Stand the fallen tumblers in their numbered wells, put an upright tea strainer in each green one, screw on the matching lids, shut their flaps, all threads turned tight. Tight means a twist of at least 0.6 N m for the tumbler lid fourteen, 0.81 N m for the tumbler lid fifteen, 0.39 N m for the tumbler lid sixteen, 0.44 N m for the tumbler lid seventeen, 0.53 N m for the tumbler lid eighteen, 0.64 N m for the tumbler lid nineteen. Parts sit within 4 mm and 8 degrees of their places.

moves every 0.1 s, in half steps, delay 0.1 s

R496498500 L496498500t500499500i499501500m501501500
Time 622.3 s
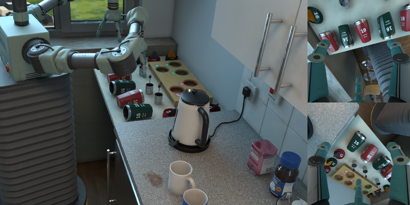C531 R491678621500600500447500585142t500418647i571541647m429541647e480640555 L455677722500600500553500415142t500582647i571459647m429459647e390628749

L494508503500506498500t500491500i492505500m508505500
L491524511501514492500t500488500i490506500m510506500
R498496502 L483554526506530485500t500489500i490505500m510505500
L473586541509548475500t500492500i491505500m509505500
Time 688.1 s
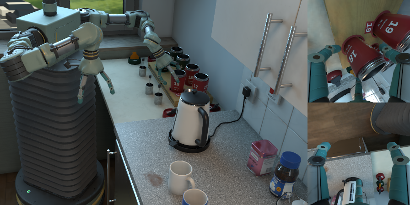C531 R450678561500600500540500592142t500418647i571541647m429541647e390640532 L542720686556582487558472576103t500561647i550471647m448470647e491665761

Lt500498500m501501500
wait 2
L492488503
L483478504t500496500i496502500m503502500
L469458508t500489500i489506500m510506500
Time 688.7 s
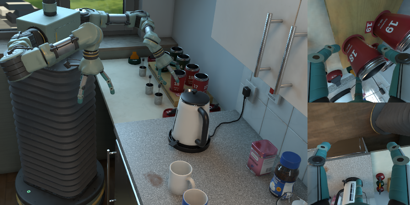C531 R451678561500600500539500592142t500418647i571541647m429541647e390640532 L542719686556582487558472576101t500559646i551471647m449470647e491664762

L458442511t500489500m510506500
L446434516t500503500i490506500m499500500
L437440521498498502500i490506500m496498500
L426454530497492508500i490506500
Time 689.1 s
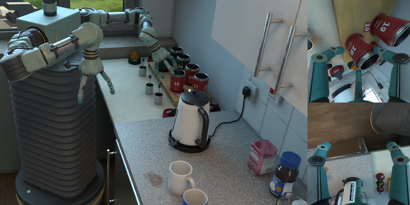C531 R450678561500600500539500592142t500418647i571541647m429541647e390640532 L534710688557581487558472576084t500553647i539477647m455474647e488659766

L419468539494486513500i490506500
Re502500500 L412482548494480521500i490506500e476482537
L411490554491474527500i490506500
L414496565490470533500t500497500i495503500m501500500
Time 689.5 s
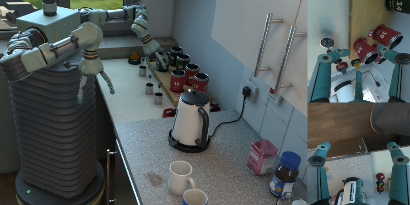C531 R450678561500600500539500592142t500418647i571541647m429541647e390640532 L519705695550586489553480582081t500558647i527484647m451472647e484655773

L419496571490466533500t500484499i488507494m516509498
L426498582492466533500t500495500i497502500m502501500
L434498587494464534500t500491500i497501501m507504500
L439498592496464534500t500488501m509505501
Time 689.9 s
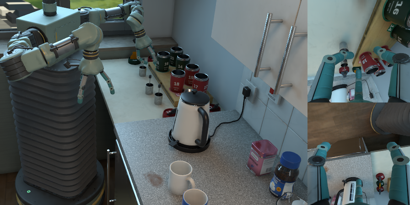C531 R450678561500600500540500592142t500418647i571541647m429541647e390640532 L505705708534594492537494593063t500549646i519489645m459476646e474655784

L443496594498464532500t500488500m510506500
L447496595498464532500t500488500m510506500
L455496593501464530500t500487500m511507500
L484498587503466529500t500488500m511506500
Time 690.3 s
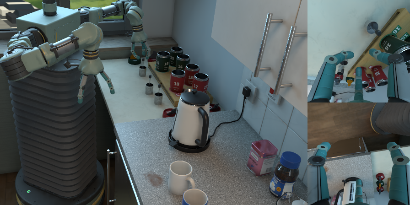C531 R450678561500600500539500592142t500418647i571541647m429541647e390640532 L495705725516599496516501599046t500535647i519488647m469482647e461656795

L515500578503470525500m511506500
R498498500 L535500560504478519500t500489496i486509493m515508494
L537500543503486512500t500497500i500501500m503502500
L524500523503492506500t500492497i492505496m509505496
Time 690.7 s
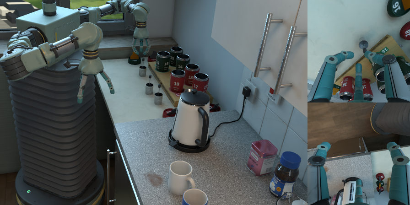C531 R450677561500600500539500592142t500418647i571541647m429541647e390640532 L497705739502600499498501600021t500521645i513492644m484490645e457656797

L509498509t500502502i507496503m497498502
hold
L496496500500500498500
hold
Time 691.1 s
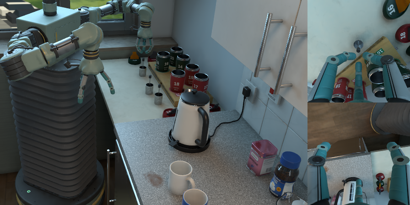C531 R450677561500600500540500592142t500418647i571541647m429541647e390640532 L499705741499600500496500600025t500521646i517490646m483490646e458656797

hold
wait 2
L498498498
hold
hold
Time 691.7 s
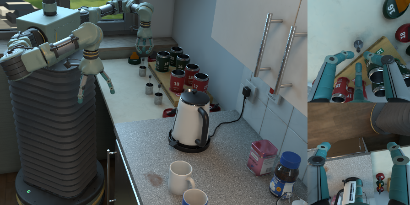C531 R451677561500600500540500592142t500418647i571541647m429541647e390640532 L499705741500600500496500600027t500522647i519489646m482489646e458656797

hold
L498520500
L496542500
L496554500
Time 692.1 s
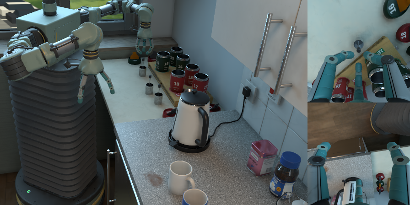C531 R450677561500600500539500592142t500418647i571541647m429541647e390640532 L499709741500600500496500600027t500522647i519489646m482489646e457656797

L498546500t500495500i497502500m503502500
L498532500t500494500i496502500
L498520500t500494500i496502500m503502500
L496510500t500494500i496502500m503502500
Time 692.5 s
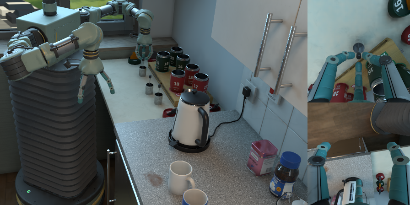C531 R451677561500600500539500592142t500418647i571541647m429541647e390640532 L499716740500600500496500600019t500516647i516491647m484490646e457657797

Lt500494500i496502500m503502500
Lt500494500i496503500m504502500
Lt500494500i496503500m504502501
Lt500499499i499501499m500501500
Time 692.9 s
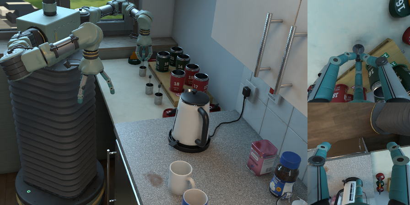C531 R450677561500600500539500592142t500418647i571541647m429541647e390640532 L499717740500600500496500600011t500511648i513493647m487492647e457658797

L498496500t500496497i495503497m504503497
L498486500
L498470500t500495498i494503498m505503498
L500444498
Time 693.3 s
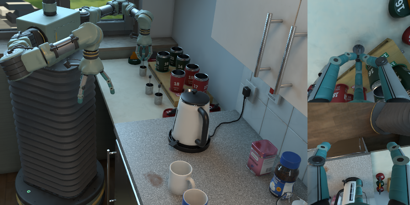C531 R451677561500600500540500592142t500418647i571541647m429541647e390640532 L499715740500600500496500600010t500510646i512493647m487493646e457657797

L502418496500498500500i495503498
L511392491500492500500
L517374488500488500500e539472472
L528368485500480500500e549464463
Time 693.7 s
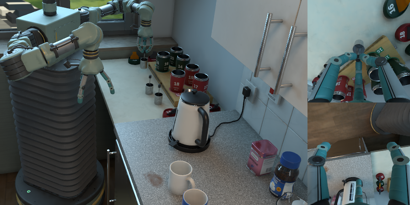C531 R450677561500600500540500592142t500418647i571541647m429541647e390640532 L501698739500600500492500600010t500510647i512493647m487493647e460655795

L540374484500476500500e553454458
L560398487500472500500
L580420489502470500500
L605450494502470500500e557454440
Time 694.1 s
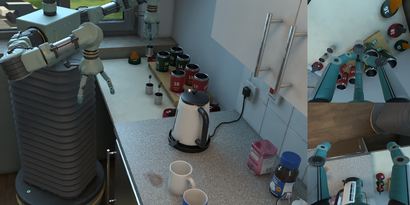C531 R450677561500600500540500592142t500418647i571541647m429541647e390640532 L511679737500600499476501597010t500510647i512493647m487493647e470647787

L623474498502470500500e558456434
L639488502500470498500e561460424
L640496504500470498500
L634498509500474498500
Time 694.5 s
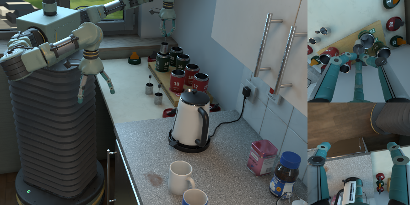C531 R451677561500600500539500592142t500418647i571541647m429541647e390640532 L535675737499600500458500591010t500510647i512493647m487493647e480639775

L623500514500478498500m506502497
L605500518500484498500
L581500517500488498500
L551500512
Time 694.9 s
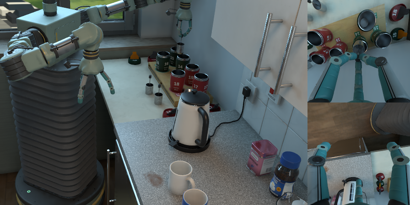C531 R451678561500600500540500592142t500418647i571541647m429541647e390640532 L555675739499600499448500585009t500510647i512493647m488492646e490635758

L523500507502496496500
hold
hold
hold
